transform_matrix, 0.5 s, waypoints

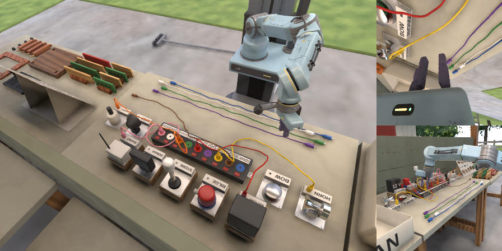R 691 314 137, 16 13 -98, -77 -60 -21, 23. Camera 1246 317 768, -51 -38 -77, -51 86 -9
matrix: 0.613 -0.773 0.161 0.691 -0.790 -0.600 0.130 0.314 -0.004 -0.207 -0.978 0.137; gripper: 0.023

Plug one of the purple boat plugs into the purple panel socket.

matrix: 0.204 -0.979 0.024 0.632 -0.919 -0.183 0.348 0.385 -0.337 -0.093 -0.937 0.116
